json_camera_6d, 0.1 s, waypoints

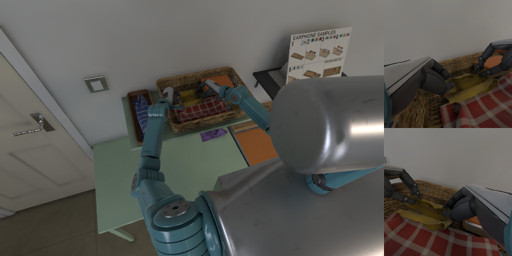R 33 -173 975, -68 36 64, -28 -93 22, 0, tips 15 44 123, 20 56 125, 4 53 124. L -64 -148 950, 44 7 89, 29 93 -22, 0, tips 19 -43 122, 21 -56 124, 5 -47 124. Base. Camera 1095, 6 -58 -81
{"right": {"position": [0.033, -0.173, 0.975], "rotation": [-0.679, 0.032, -0.733, -0.284, -0.933, 0.222], "gripper": 0.000, "thumb": [0.015, 0.044, 0.123], "index": [0.020, 0.056, 0.125], "middle": [0.004, 0.053, 0.124]}, "left": {"position": [-0.064, -0.148, 0.950], "rotation": [0.848, -0.356, -0.392, 0.290, 0.932, -0.220], "gripper": 0.000, "thumb": [0.019, -0.043, 0.122], "index": [0.021, -0.056, 0.124], "middle": [0.005, -0.047, 0.124]}, "base": [0.000, 0.000, 0.000]}

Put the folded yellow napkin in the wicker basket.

{"right": {"position": [0.036, -0.166, 0.974], "rotation": [-0.678, 0.036, -0.734, -0.283, -0.934, 0.216], "gripper": 0.000, "thumb": [0.017, 0.057, 0.118], "index": [0.020, 0.044, 0.120], "middle": [0.004, 0.050, 0.123]}, "left": {"position": [-0.062, -0.141, 0.948], "rotation": [0.870, -0.346, -0.351, 0.285, 0.935, -0.213], "gripper": 0.000, "thumb": [0.018, -0.061, 0.113], "index": [0.020, -0.044, 0.119], "middle": [0.005, -0.041, 0.120]}, "base": [0.000, 0.001, 0.000]}
